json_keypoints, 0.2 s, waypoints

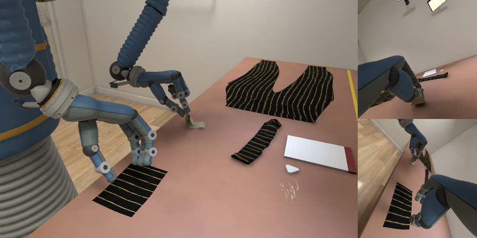R 568 15 99, 37 -7 -93, 29 96 4, 58, tips 27 33 198, 37 117 200, 7 117 199, -22 117 194. L 534 431 85, 65 2 -76, -72 -32 -62, 0, tips 27 -58 199, 32 -83 200, 11 -72 101, -19 -69 90. Camera 952 -403 521, -42 78 -46, 88 47 0
{"right": {"points": [523.1, 23.7, 210.1, 556.5, -22.0, 97.3, 578.9, 52.9, 100.7], "thumb": [26.6, 32.6, 198.4], "index": [36.8, 116.7, 199.5], "middle": [7.4, 116.8, 199.3], "ring": [-21.9, 117.2, 193.7]}, "left": {"points": [455.9, 429.4, 175.9, 526.5, 428.3, 78.3, 540.9, 434.6, 90.7], "thumb": [27.2, -57.7, 198.5], "index": [31.8, -82.5, 200.2], "middle": [11.0, -72.1, 101.2], "ring": [-19.0, -68.9, 89.7]}}

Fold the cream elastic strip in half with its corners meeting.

{"right": {"points": [522.8, 24.4, 210.0, 556.3, -21.5, 97.3, 578.5, 53.1, 100.5], "thumb": [26.6, 32.4, 198.4], "index": [36.8, 116.6, 200.0], "ring": [-21.9, 117.2, 193.8]}, "left": {"points": [490.1, 448.5, 199.9, 561.8, 445.6, 103.2, 575.9, 452.5, 115.5], "thumb": [28.4, -76.5, 192.8], "index": [34.3, -65.2, 193.8], "middle": [11.0, -72.0, 101.5], "ring": [-19.2, -68.5, 89.8]}}
